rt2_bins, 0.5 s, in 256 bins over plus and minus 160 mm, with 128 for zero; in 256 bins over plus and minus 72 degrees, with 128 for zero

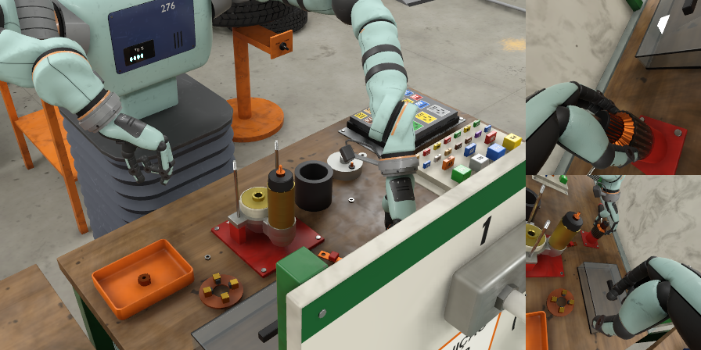R 447 -218 252, 0 0 -100, 76 65 0, 14, tips 12 21 105, 13 58 105, 5 37 62. L 668 97 89, 0 0 -100, -87 50 0, 42, tips 13 -13 105, 19 -67 105, 4 -68 105. Base. Camera 1133 -520 795, -64 48 -60, 62 79 -3

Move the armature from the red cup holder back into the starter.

0 128 128 128 128 128 128 209 128 128 128 128 128 128 128 128 128 127 128 169 128 128 128 168 128 128 128 128 128 128 128 128 128 128 128 128
